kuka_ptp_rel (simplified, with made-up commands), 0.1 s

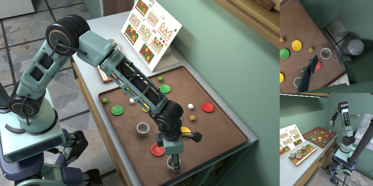R joints 27 31 -23 95 22 46 -38, 451 -384 101, 19 -9 -98, -38 -93 1, 71. Torso joints 289. Base. Camera 135 -652 918, 31 57 -76, 89 -45 4

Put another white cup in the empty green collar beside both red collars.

PTP_REL {A1 0.05, A2 0.47, A3 0.22, A4 0.11, A5 0.22, A6 -0.56, A7 -0.08}
